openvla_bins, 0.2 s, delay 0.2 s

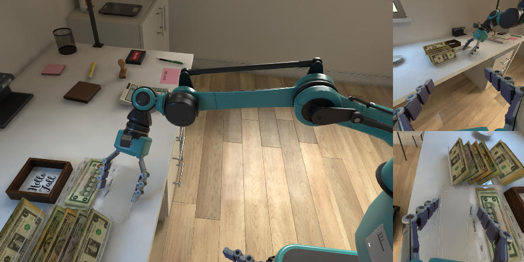R -210 162 729, -30 96 0, -93 -29 24, 94. L 18 275 491, -75 -18 63, 58 -65 50, 116. Camera 1401, 5 -72 -69

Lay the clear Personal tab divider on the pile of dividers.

128 128 128 128 128 128 207 128 128 128 128 128 128 255
